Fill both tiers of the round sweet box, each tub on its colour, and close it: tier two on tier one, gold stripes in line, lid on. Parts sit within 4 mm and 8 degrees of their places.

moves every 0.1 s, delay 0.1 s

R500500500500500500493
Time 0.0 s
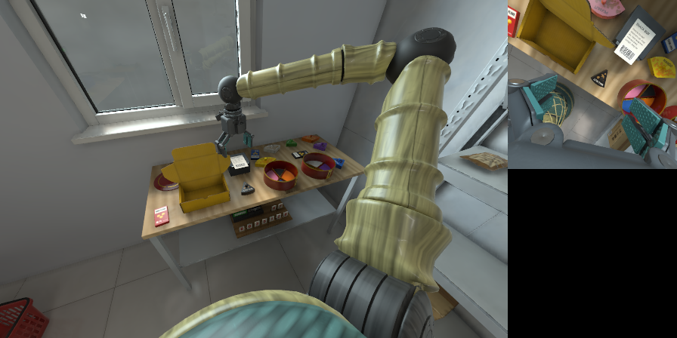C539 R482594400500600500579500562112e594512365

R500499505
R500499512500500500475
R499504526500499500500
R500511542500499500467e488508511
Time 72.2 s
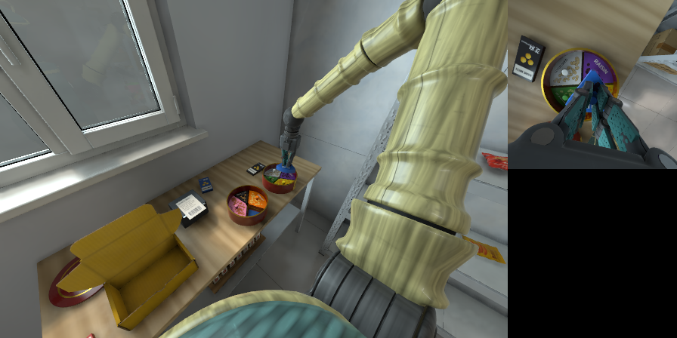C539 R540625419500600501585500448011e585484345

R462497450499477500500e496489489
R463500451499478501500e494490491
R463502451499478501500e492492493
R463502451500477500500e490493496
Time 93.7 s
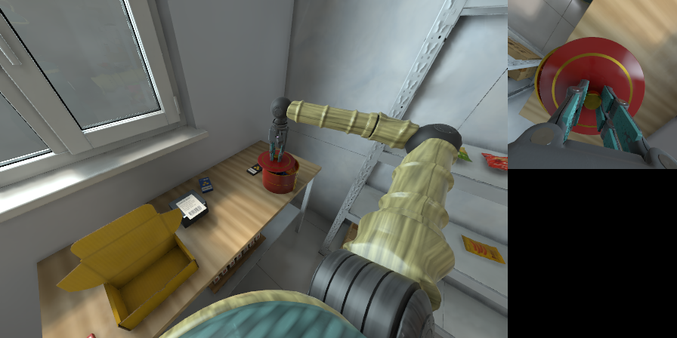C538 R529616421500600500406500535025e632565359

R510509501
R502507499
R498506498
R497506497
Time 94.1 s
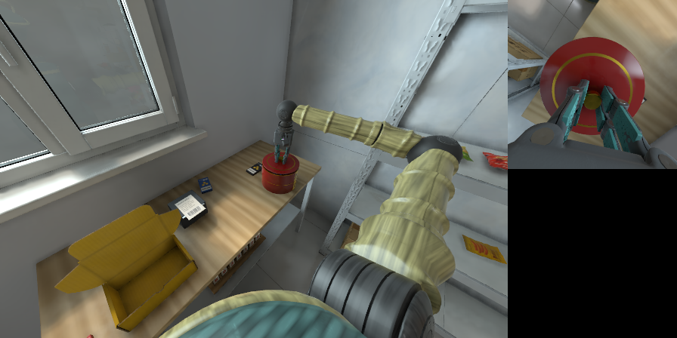C539 R533620421500600500406500535025e633571355

hold
hold
hold
hold
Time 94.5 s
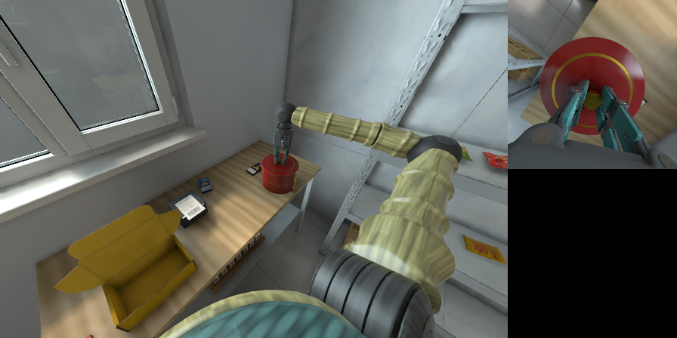C539 R533622421500600500406500534025e633571356

R500501500500500500515
hold
hold
hold
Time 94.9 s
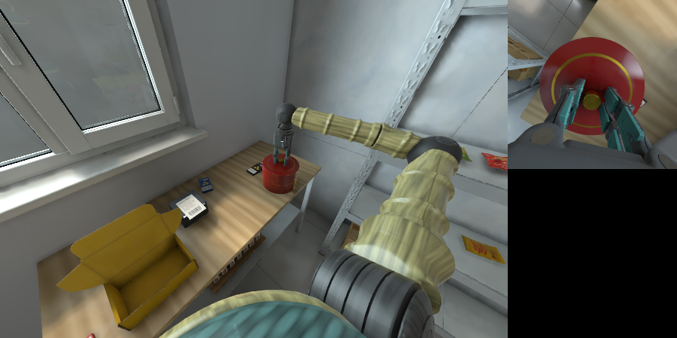C538 R534622422500600500406500534040e635571357

R500498500
R499491499
R499482499500500500511
R496470501
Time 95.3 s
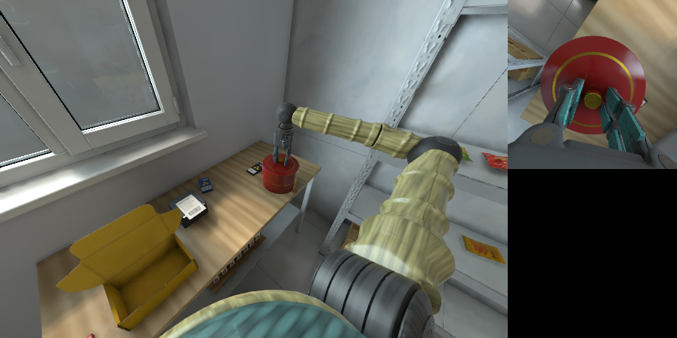C539 R534621421500600500406500535040e634571356

R492463503500500500534
R487464504
R484470506500500500535
R482474507
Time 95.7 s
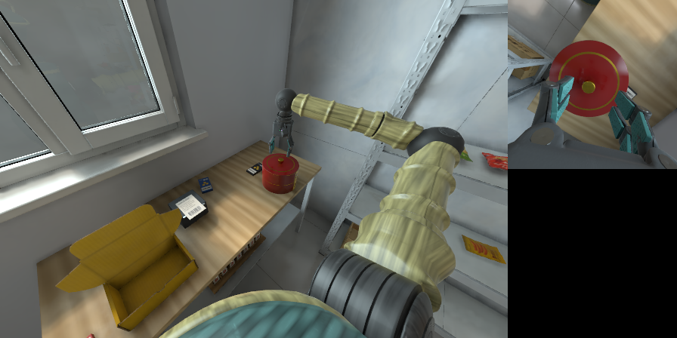C539 R532609423500600500406500535072e631563358

R482477508500500500527e484474509
R485481506e485479508
R490486505e490486505
R494492502
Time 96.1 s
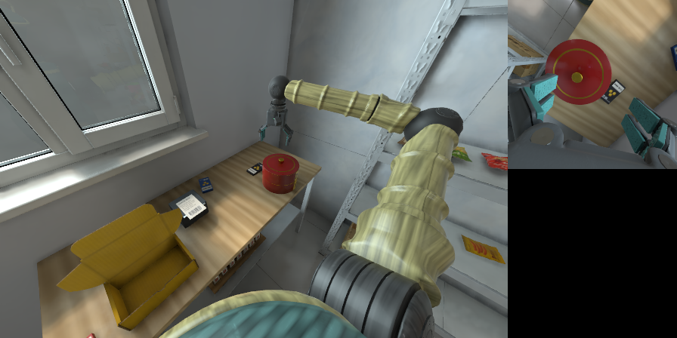C539 R524597426500600500406500534112e625551362

hold
hold
hold
hold
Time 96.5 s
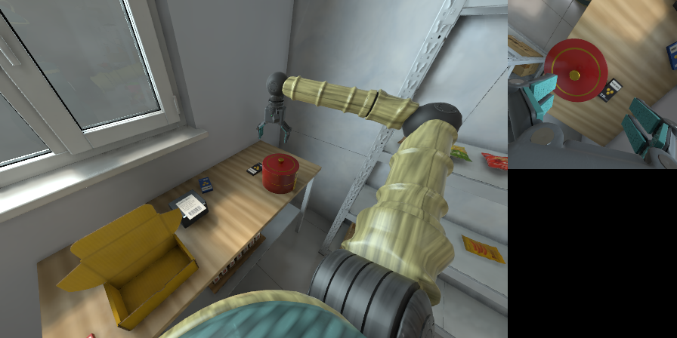C539 R523596427500600500406500534112e624549363

hold
hold
hold
hold
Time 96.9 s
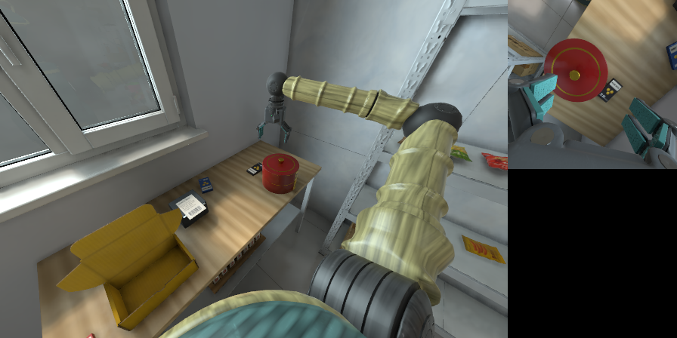C539 R523596427500600500406500534112e624550363

hold
hold
hold
hold
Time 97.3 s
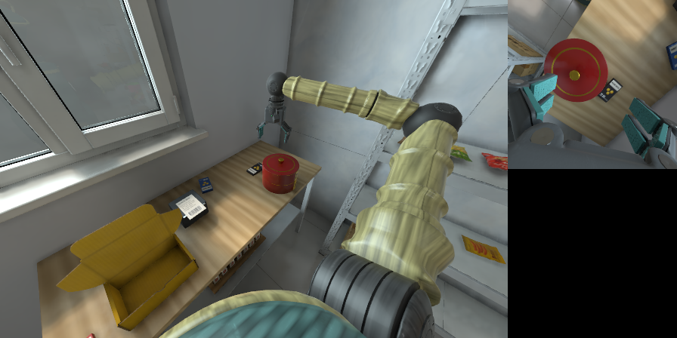C539 R523596427500600500406500534112e624550363

done
